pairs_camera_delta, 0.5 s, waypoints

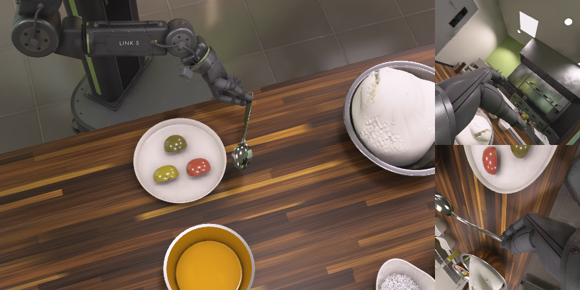R 67 -103 1442, 92 37 -9, -12 51 85, 0, tips 14 35 104, 20 44 106, 5 43 105, -9 35 47, -18 35 43. L 300 -433 1273, -28 84 -46, -94 -16 29, 81, tips 13 10 103, 18 -89 104, 3 -89 105, -11 -90 102, -24 -88 86. Camera 1375, 2 -42 -91

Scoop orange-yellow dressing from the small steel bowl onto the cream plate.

R: position x=+12 y=+103 z=-64 rotation rx=+0.9 ry=+6.7 rz=+15.3 grip=+1 thumb thumb_x=+7 thumb_y=+41 thumb_z=-31 index index_x=-8 index_y=-25 index_z=-14 middle middle_x=-2 middle_y=-20 middle_z=-14 ring ring_x=+1 ring_y=-1 ring_z=+1 little little_x=+1 little_y=-1 little_z=+1 | L: position x=+0 y=+0 z=+0 rotation rx=+0.0 ry=+0.1 rz=+0.0
